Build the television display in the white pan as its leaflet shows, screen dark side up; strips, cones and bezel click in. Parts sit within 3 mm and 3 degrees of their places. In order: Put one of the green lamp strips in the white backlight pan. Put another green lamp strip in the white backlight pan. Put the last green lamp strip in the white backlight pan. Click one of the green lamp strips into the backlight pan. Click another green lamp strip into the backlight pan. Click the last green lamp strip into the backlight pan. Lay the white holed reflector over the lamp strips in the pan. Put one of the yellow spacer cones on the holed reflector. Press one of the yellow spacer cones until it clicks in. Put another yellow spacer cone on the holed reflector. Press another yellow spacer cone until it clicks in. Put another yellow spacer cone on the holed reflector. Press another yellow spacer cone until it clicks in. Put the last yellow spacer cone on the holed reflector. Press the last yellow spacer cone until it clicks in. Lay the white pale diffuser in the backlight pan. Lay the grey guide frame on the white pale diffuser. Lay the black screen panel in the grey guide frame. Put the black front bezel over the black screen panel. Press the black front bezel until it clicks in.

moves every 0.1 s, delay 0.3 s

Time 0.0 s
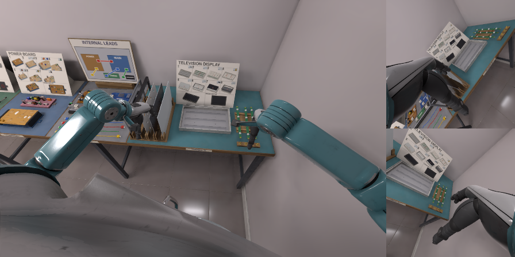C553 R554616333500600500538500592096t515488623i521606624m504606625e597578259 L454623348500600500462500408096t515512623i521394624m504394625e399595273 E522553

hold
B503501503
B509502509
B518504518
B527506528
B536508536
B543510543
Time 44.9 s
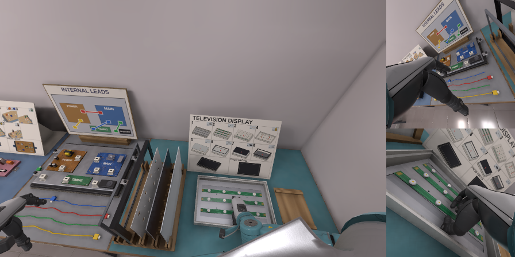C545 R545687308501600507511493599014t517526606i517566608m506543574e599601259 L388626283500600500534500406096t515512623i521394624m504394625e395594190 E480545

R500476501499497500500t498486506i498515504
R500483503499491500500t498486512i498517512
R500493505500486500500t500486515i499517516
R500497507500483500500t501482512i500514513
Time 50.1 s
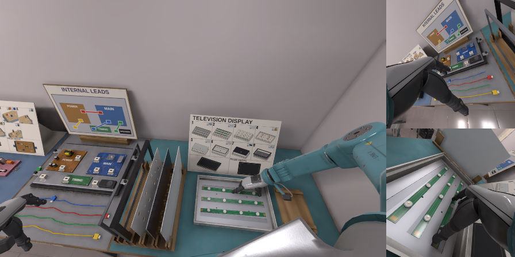C545 R563683329501600500401501513072t516487623i516606624m506543574e601570305 L388626283500600500534500406096t515512623i521394624m504394625e395594190 E480545

R502500503501497504500
R502496504501496502500t497502500
R499492503500497499500t496502501
R488492503
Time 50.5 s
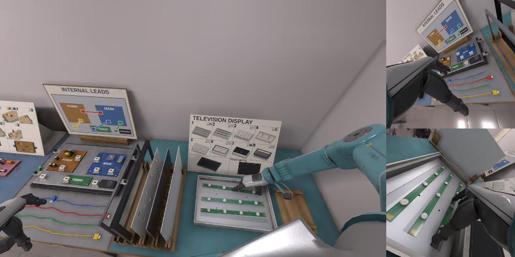C545 R563683330498600500401498514073t517487623i515606624m506543574e601571304 L388626283500600500534500406096t515512623i521394624m504394625e395594190 E480545

R476494504500500498500t499500500
R467497505t501500500
R464500506500501499500
R472505504500501499500
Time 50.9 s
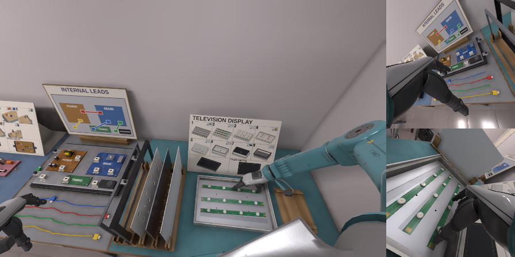C545 R561680331497600500401497510072t514488623i515605624m506543574e600569305 L388626283500600500534500406096t515512623i521394624m504394625e395594190 E480545

R484508502
R494510501
R499512500
R500511500500500500500
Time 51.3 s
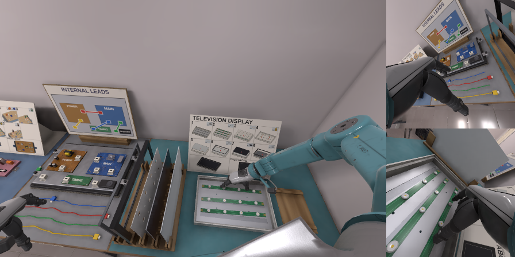C545 R548680333500600500401500511071t515488623i515605624m506543574e594569310 L388626283500600500534500406096t515512623i521394624m504394625e395594190 E480545

R501512500
R501513500t500502501
R502512499t500504501
R502505499i500502499
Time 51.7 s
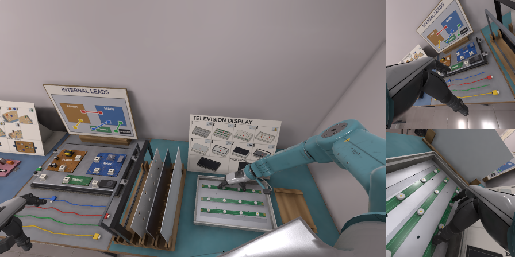C545 R546683334499600500401499511073t515486622i515605624m506543574e592573310 L388626284500600500534500406096t515512623i521394624m504394625e395594190 E480545

R502498500t500505502i501502499
R502491500t500504502
R501486500i501502499
R500490500t500499500i500501500
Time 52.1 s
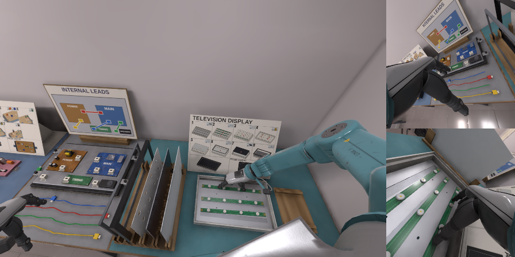C545 R546683334499600500401499511073t515486622i515605624m506543574e592572310 L388626284500600500534500406096t515512623i521394624m504394625e395594190 E480545

Ri500500501
Rt500498499
R500500500
R502500499
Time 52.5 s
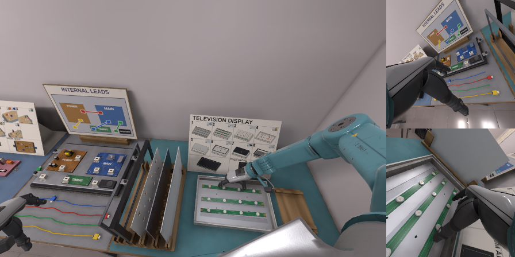C545 R546679334500600500401500512070t515490624i516607623m506543574e594568311 L388625283500600500534500406096t515512623i521394624m504394625e395594190 E480545

R511499498500500501500t500499500
R522500497500500502500
R533500497500500503500
R537500496500500503500
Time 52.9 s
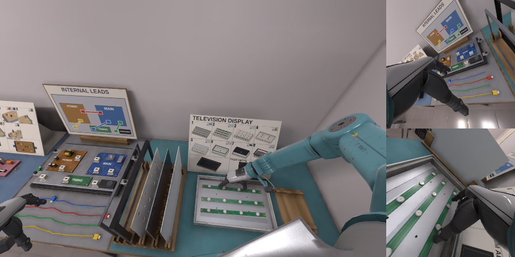C545 R547679334500600500401500511070t515488623i516604624m506543574e594568310 L388626283500600500534500406096t515512623i521394624m504394625e395594190 E480545

R529503497500500502500
R517506498501500501500
R507509499
R502509500500500500500
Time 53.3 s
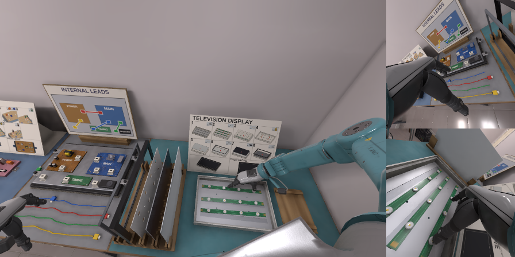C545 R559679332496600500401496511071t515488623i516604624m506543574e601568306 L388626283500600500534500406096t515512623i521394624m504394625e395594190 E480545

R499506501
R500502503
R500496503
R499491502
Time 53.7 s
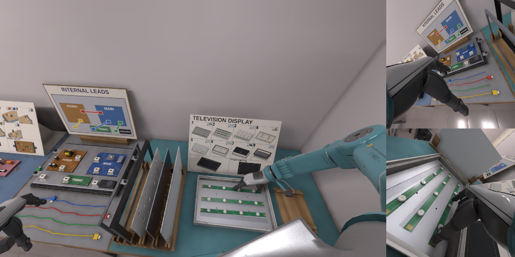C545 R563682332495600501401495511071t515488623i516604624m506543574e601571304 L388626283500600500534500406096t515512623i521394624m504394625e395594190 E480545

R490491501
R478494502500500499500
R467498502499500497500
R462501502499500496500
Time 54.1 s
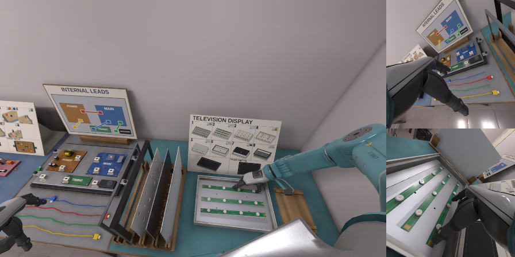C545 R563681333495600501401495511071t516487623i516604624m506543574e601570304 L388626283500600500534500406096t515512623i521394624m504394625e395594190 E480545

R470505502
R483509501500500499500
R494511500
R498512500
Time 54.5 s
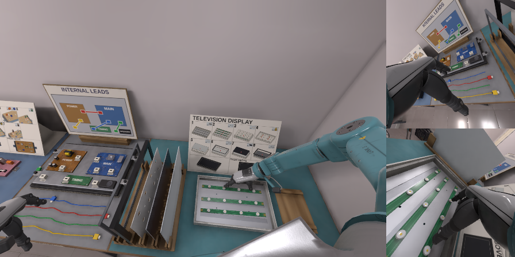C545 R551679334499600500401499511071t516487623i516604624m506543574e596569309 L388626283500600500534500406096t515512623i521394624m504394625e395594190 E480545

R499511500
R501512499i499502499
R502512499
R502510500t500504501
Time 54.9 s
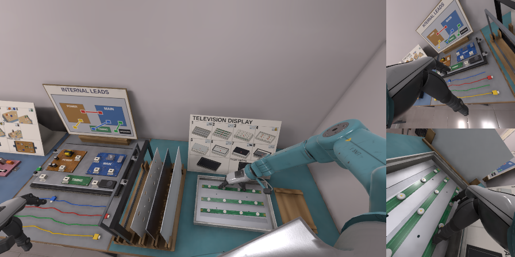C545 R546683334499600500401499511073t516486623i516604624m506543574e592573310 L388626283500600500534500406096t515512623i521394624m504394625e395594190 E480545

R502503500t500505502i500504499
R502496500
R501490500t500505502i500504499
R500486500i500501499
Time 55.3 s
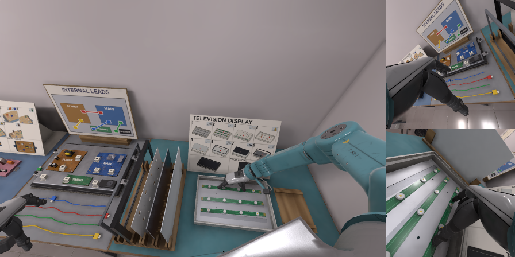C545 R546684335499600500401499511074t515484622i515603624m506543574e591574310 L388626284500600500534500406096t515512623i521394624m504394625e395594190 E480545

R500490499t500499500i500499501
hold
hold
hold
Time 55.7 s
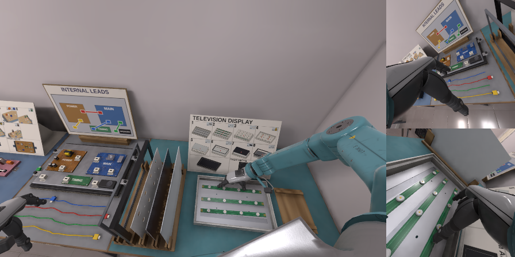C545 R546680334500600500401500511070t515490624i515607623m506543574e594569310 L388626283500600500534500406096t515512623i521394624m504394625e395594190 E480545

hold
hold
R499500491
R498500481500499500500
R498501474
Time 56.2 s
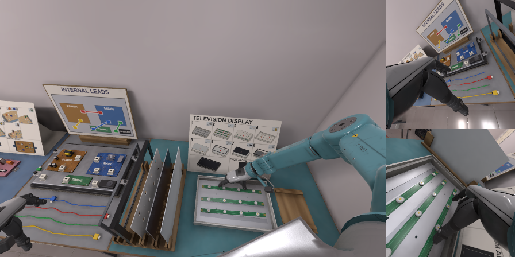C545 R546679334500600500401500511072t515488623i515606623m506543574e594569310 L388626283500600500534500406096t515512623i521394624m504394625e395594190 E480545

R497502473500499500500
R498504480500499500500
R499507490500499500500
R499509497
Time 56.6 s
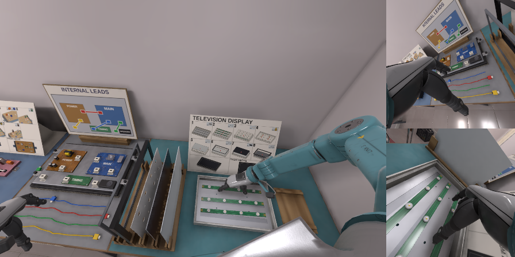C545 R545679327500600500401500511072t515488623i515606623m506543574e597569308 L388626283500600500534500406096t515512623i521394624m504394625e395594190 E480545

R499509499
R500506498
R501503497
R501501496
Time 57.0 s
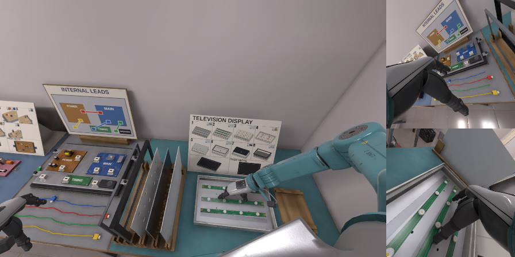C545 R545682321500600500400500509072t515488623i515606623m506543574e598571306 L388626283500600500534500406096t515512623i521394624m504394625e395594190 E480545

R501498496
R501492497t502501500
R500488499
R499491501
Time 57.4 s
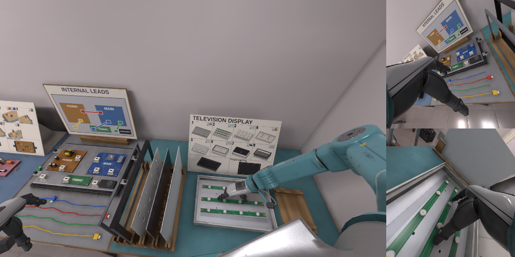C545 R545683321500600500400500509072t514487623i515606623m506543574e598572305 L388626283500600500534500406096t515512623i521394624m504394625e395594190 E480545

R500497500
hold
Rt499500500
R500500500
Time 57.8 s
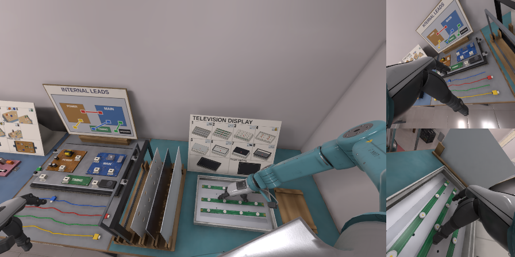C545 R545679320500600500400500509072t516488623i515606623m506543574e600569306 L388626283500600500534500406096t515512623i521394624m504394625e395594190 E480545

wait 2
R500503502
R500507503
R501509503
R501509501
R500507499
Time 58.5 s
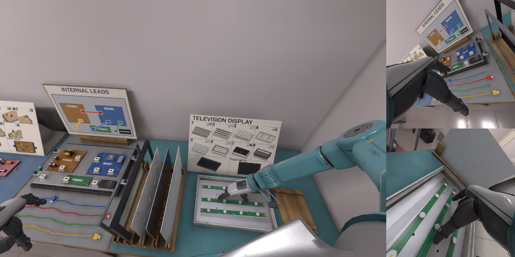C545 R545680320500600500400500509071t515488623i515606623m506543574e600569306 L388626283500600500534500406096t515512623i521394624m504394625e395594190 E480545

R499504498
R500501497
R500497497t501501501
R500492499
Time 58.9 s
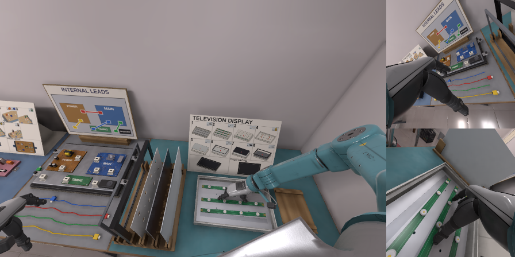C545 R545683321500600500400500509072t514487622i515606623m506543574e598572305 L388626283500600500534500406096t515512623i521394624m504394625e395594190 E480545

R500488500
R500491500
R500497500t500499500
hold
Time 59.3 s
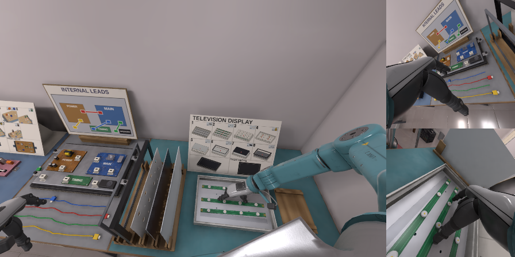C545 R544682320500600500400500509071t515489623i515606623m506543574e599571305 L388626283500600500534500406096t515512623i521394624m504394625e395594190 E480545

hold
hold
hold
R500505497500501500500
R500510495500502500500
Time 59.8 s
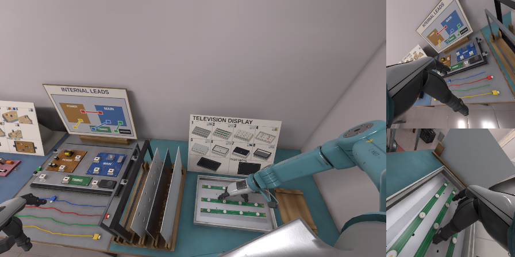C545 R545679320500600500400500509072t515488623i515606623m506543574e600569306 L388626283500600500534500406096t515512623i521394624m504394625e395594190 E480545

R500512496
R500511499
R500510500
R501512500
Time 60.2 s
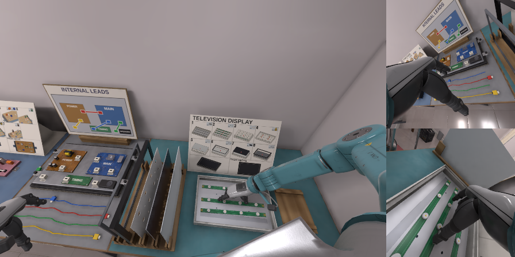C545 R544682319500600500401500511072t515488623i515606623m506543574e600571304 L388626283500600500534500406096t515512623i521394624m504394625e395594190 E480545

R501512500t500502501
R502510500t501504501
R502503500
R502496500t501505502i501501500
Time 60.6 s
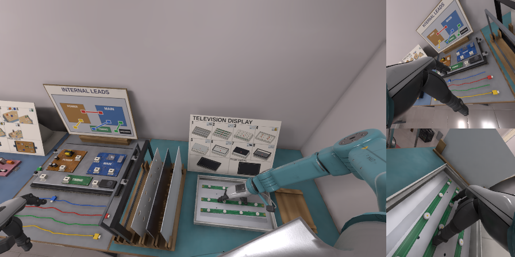C545 R544684319499600500401499511074t515485622i515605624m506543574e599574304 L388626284500600500534500406096t515512623i521394624m504394625e395594190 E480545

R501489500
R500486499
R500490500t500499499
Rt500498499
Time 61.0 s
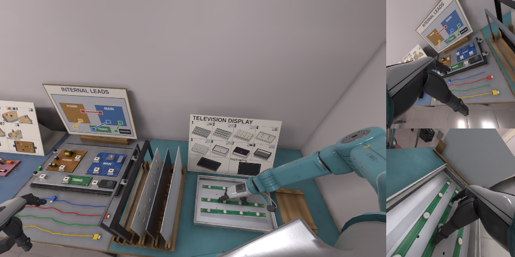C545 R544682318500600500401500511071t515489623i515606623m506543574e600573304 L388626283500600500534500406096t515512623i521394624m504394625e395594190 E480545

hold
R500500500
R502500499
R509500494
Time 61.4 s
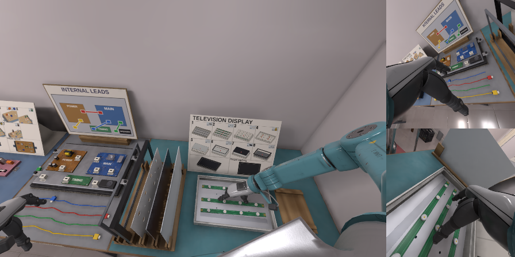C545 R544679318500600500401500511071t516488623i516606624m506543574e601569304 L388626283500600500534500406096t515512623i521394624m504394625e395594190 E480545

R518500488500499499500
R528501482
R533502480500498499500
R527503483500498499500
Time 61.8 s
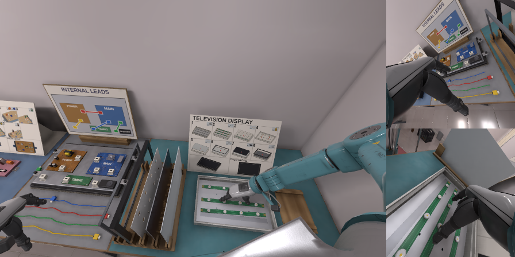C545 R547679317500600500401500511072t516488623i516606624m506543574e603569303 L388626283500600500534500406096t515512623i521394624m504394625e395594190 E480545

R517504489500499499500
R509507494
R503509498
R500509499
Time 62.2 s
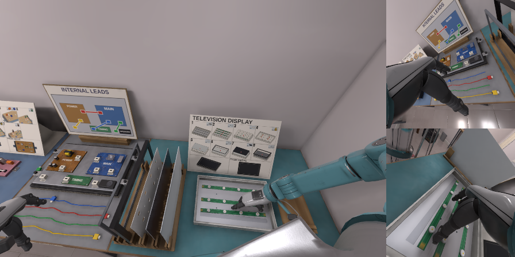C545 R559680309502600500400502508072t516488623i516606624m506543574e610567297 L388626283500600500534500406096t515512623i521394624m504394625e395594190 E480545

R499507498
R500504495
R500504493i500499500
R500504492
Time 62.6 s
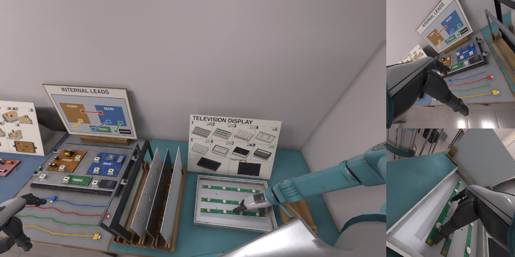C545 R560683308502600500400502508072t516488623i515606624m506543574e610570295 L388626283500600500534500406096t515512623i521394624m504394625e395594190 E480545

R500503492
R500503491499499499500i502498501
R500503491i503498501
R501502493500499501500
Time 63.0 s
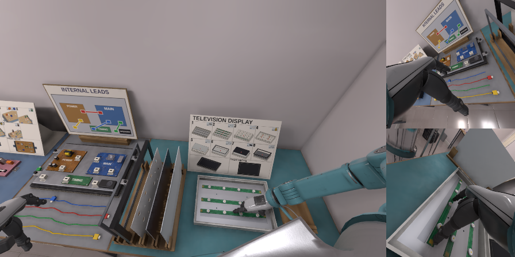C545 R560683306501600500400501509072t514488623i513607623m506543574e611570294 L388626283500600500534500406096t515512623i521394624m504394625e395594190 E480545

R502501495500500504500t502500500i504497502
R502501495500502505500
R501500496500504503500t502501500
R500496497t503501500i499500500
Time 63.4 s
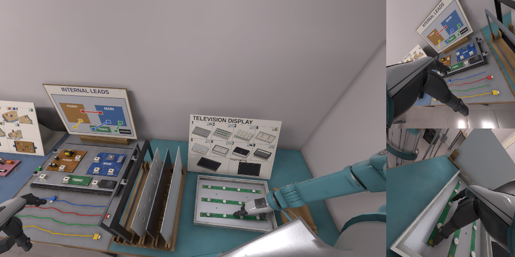C545 R560683304499600500400499508072t514487622i515606623m506543574e612571292 L388626283500600500534500406096t515512623i521394624m504394625e395594190 E480545

R498491498500503499500t504499499i498501499
R488491500t501498499
R476495501500500498500t499500501
R466498502
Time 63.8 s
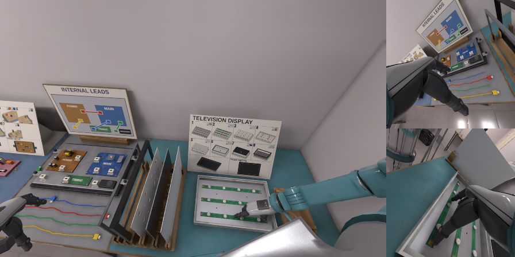C545 R560682302496600500401496511072t515487622i517604624m506543574e614571289 L388626283500600500534500406096t515512623i521394624m504394625e395594190 E480545

R463500502499499499500
R473504501499499499500t500501500
R485508501500499499500
R494511500
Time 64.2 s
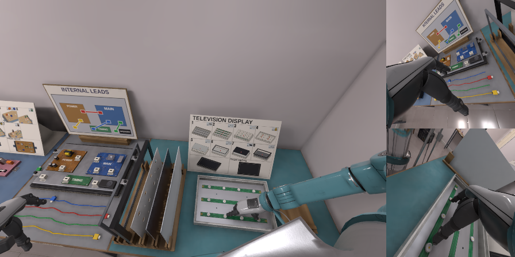C545 R549680303499600500401499512070t515487623i515601625m506543574e612571292 L388626283500600500534500406096t515512623i521394624m504394625e395594190 E480545

R498512500
R500511500i500505498
R501512500t500501501i501505498
R502512500i501506498
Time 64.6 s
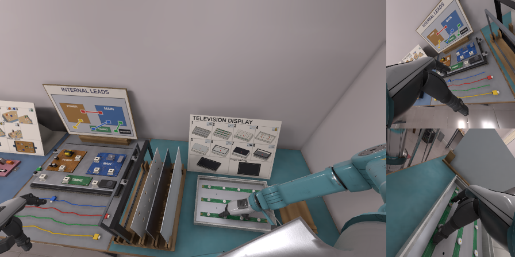C545 R542683303499600500401500511070t515487622i515601625m506543574e606575295 L388626283500600500534500406096t515512623i521394624m504394625e395594190 E480545

R502510500i501508497
R502504500t500505501
R502496500t501505501i502509497
R501490500i501509497
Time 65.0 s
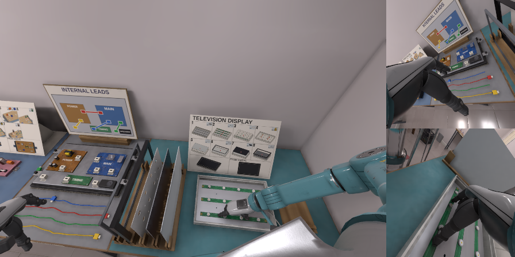C545 R542684304498600500401498511073t515485622i515601625m506543574e606577295 L388626284500600500534500406096t515512623i521394624m504394625e395594190 E480545

R500486500i500505498
R500490499t500499500i500499500
Rt499498500i499497501
Rt500498500i500498501
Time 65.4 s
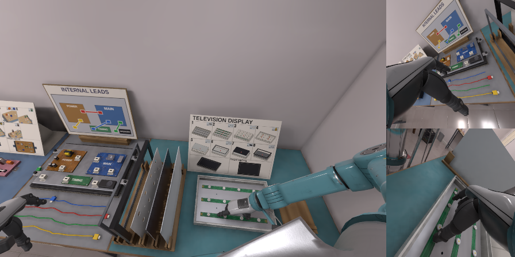C545 R543681303500600500401500511072t516490623i516609622m506543574e607575295 L388626283500600500534500406096t515512623i521394624m504394625e395594190 E480545

Rt500499500
hold
hold
hold
Rm500500502
